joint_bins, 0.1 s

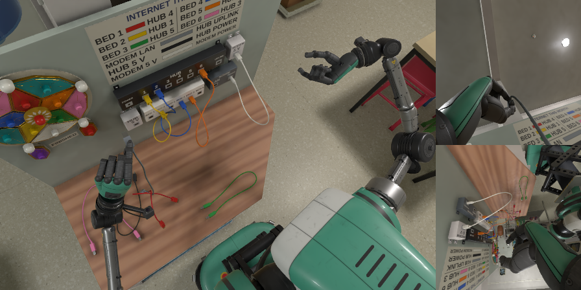R joints 103 80 -58 88 -37 82 -11, 517 -309 457, 66 74 13, -33 44 -84, 17, tips 15 24 124, 15 70 125, 7 43 75, -10 40 66, -22 39 59. L joints 42 65 -17 107 43 45 23, 525 248 493, 68 -63 38, 48 -1 -88, 0, tips 16 -36 124, 16 -57 125, 6 -45 63, -10 -43 56, -22 -42 51. Torso joints 191. Base. Camera 238 261 1099, 28 -29 -92, -55 -83 9

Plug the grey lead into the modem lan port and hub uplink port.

128 128 128 128 128 128 128 46 128 128 128 128 128 128 128 128 128 128 128 128 128 128 128 145 124 121 120 122 122 136 0 128 128 128 128 128 128 128 128 128 128 128 128 128 128 128 128 128 128 128
